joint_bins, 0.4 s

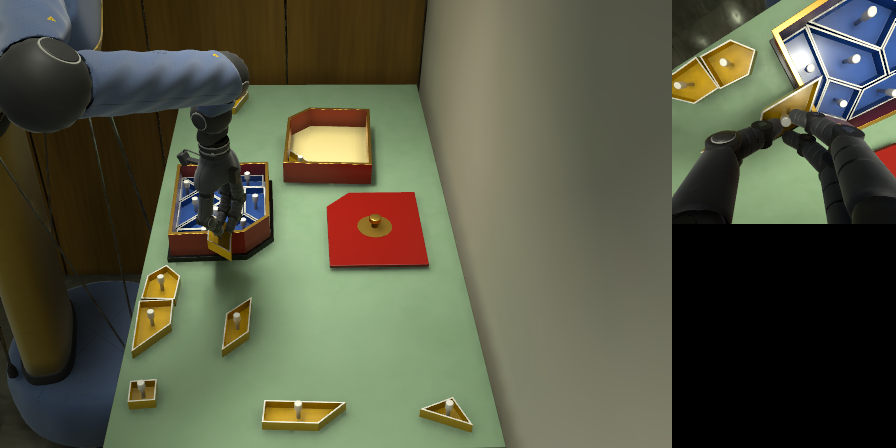R joints 78 86 -110 136 -66 -23 86, 368 -475 935, 0 1 -100, 66 75 1, 2, tips 0 -13 177, 15 16 179, -15 8 178. Torso joints 882. Base. Camera 291 -1763 1955, 19 76 -62, 97 -23 2

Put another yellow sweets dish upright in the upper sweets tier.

138 78 123 127 121 126 184 0 128 128 128 128 128 128 128 128 128 129 128 128 128
